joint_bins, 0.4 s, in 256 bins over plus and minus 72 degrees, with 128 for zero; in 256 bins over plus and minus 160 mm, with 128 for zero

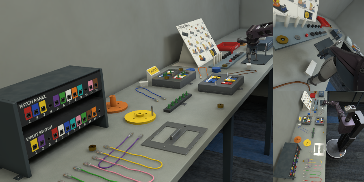R joints 85 93 -101 56 68 -53 58, 285 -750 59, 0 1 -100, 13 -99 -1, 71, tips 13 -2 104, 20 81 105, 5 81 105, -8 33 55, -18 33 50. Torso joints 640. Base. Camera 132 1207 529, 40 -86 -32, -91 -40 -8

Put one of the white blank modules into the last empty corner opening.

127 127 127 126 130 130 128 225 128 128 128 128 128 128 128 128 128 128 128 128 128 128 128 128 128 128 128
